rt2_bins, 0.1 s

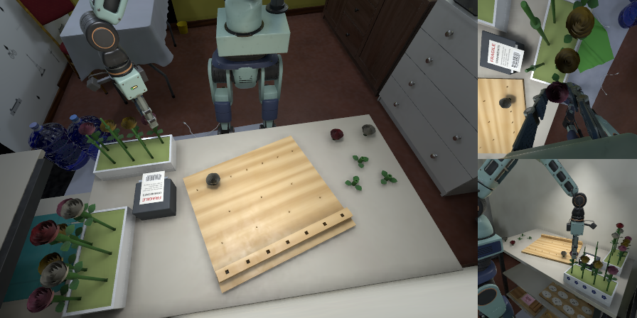R 386 -334 986, 0 0 -100, -78 -63 0, 46. Base. Camera 904 -18 1524, -53 -3 -85, 2 100 -5

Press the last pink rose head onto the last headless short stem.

0 128 128 128 128 128 128 177 128 128 128
